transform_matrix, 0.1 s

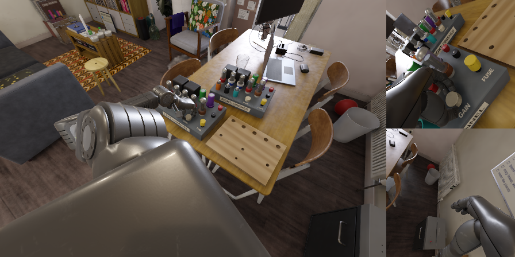R 553 -227 1336, 0 0 -100, 100 0 0, 96, tips 15 -12 123, 21 106 124, 4 106 125, -13 107 122, -28 104 102. L 287 520 825, 3 3 -100, -100 1 -3, 26, tips 13 -26 124, 24 -67 125, 6 -67 124, -10 -43 56, -22 -42 51. Base. Head 58 54. Camera 30 63 1452, 31 49 -81, 85 -53 0
right matrix: 0.000 1.000 0.001 0.553 1.000 0.000 -0.003 -0.227 -0.003 0.001 -1.000 1.336; gripper: 0.096; thumb: 0.015 -0.012 0.123; index: 0.021 0.106 0.124; middle: 0.004 0.106 0.125; ring: -0.013 0.107 0.122; little: -0.028 0.104 0.102
left matrix: -0.008 -0.999 0.035 0.287 -1.000 0.009 0.028 0.520 -0.028 -0.035 -0.999 0.825; gripper: 0.026; thumb: 0.013 -0.026 0.124; index: 0.024 -0.067 0.125; middle: 0.006 -0.067 0.124; ring: -0.010 -0.043 0.056; little: -0.022 -0.042 0.051
base: 0.000 0.000 0.000
head: 1.008 0.950

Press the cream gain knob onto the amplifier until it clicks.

right matrix: 0.001 1.000 0.002 0.553 1.000 -0.001 -0.001 -0.228 -0.001 0.002 -1.000 1.336
left matrix: -0.007 -0.999 0.034 0.286 -1.000 0.008 0.028 0.520 -0.028 -0.033 -0.999 0.826; gripper: 0.029; thumb: 0.013 -0.025 0.124; index: 0.024 -0.070 0.125; middle: 0.006 -0.069 0.124; little: -0.021 -0.042 0.052
base: 0.000 0.000 0.001
